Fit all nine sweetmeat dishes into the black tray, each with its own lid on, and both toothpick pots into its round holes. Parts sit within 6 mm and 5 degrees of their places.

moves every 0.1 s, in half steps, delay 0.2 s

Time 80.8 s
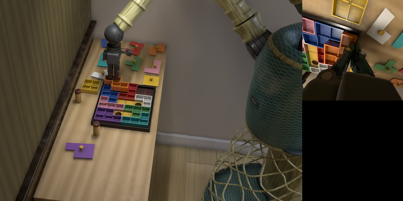C541 R476811641500600499511501599002e555675688

R500506500
R502508500
R502510498
R502508498
R500508500
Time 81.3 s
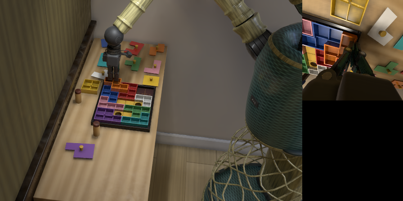C541 R476813641500600499511501599002e554676688

R500508500
R500508500
R500508498
R500508498
R500508500
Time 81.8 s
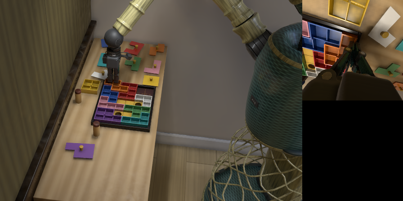C541 R476816641500600499511501599002e553677687

R500506500
R500504500
hold
hold
R502500498500500500510
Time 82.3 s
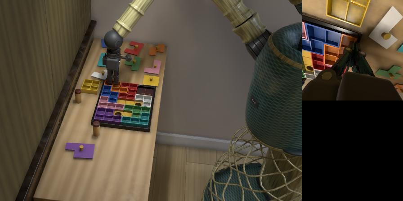C541 R475818641500600499511501599002e551678686

R502500498500500500509
hold
hold
R500498500
R500492500
R500484500e508496506
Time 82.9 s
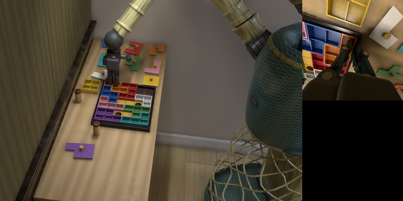C541 R475818641500600499511501599015e551678686

R500470500e514490510
R498458500e518484510
R488460498e512488506
R476472501
R456488501502502500500
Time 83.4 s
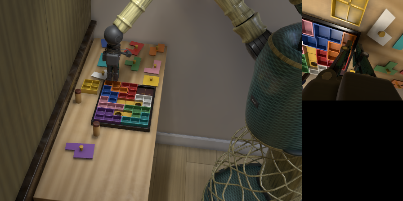C541 R475811641500600499511501599015e554675688

R442496503e474524489
R432502502500502500500e468534491
R428504504500504500500e466536487
R438508502
R450514501500502502500
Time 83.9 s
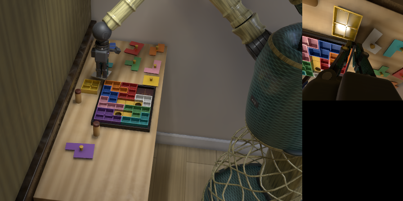C541 R460809643500600500513500599015e549680686

R470512501
R486510500
R494506500
hold
hold
